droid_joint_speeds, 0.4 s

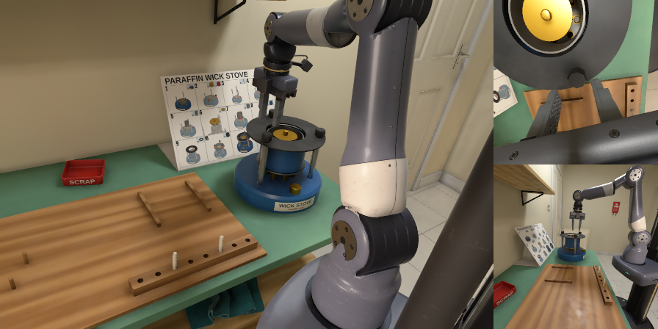R joints 30 24 79 0 77 69, 444 -218 268, 0 0 -100, -99 16 0, 40. Torso joints 497. Base. Camera -44 524 650, 51 -69 -51, -77 -64 10

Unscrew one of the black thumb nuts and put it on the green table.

[0.00, 0.06, 0.13, 0.00, -0.19, -0.07, 0.63, 0.000, 0.000, 0.000, 0.000]
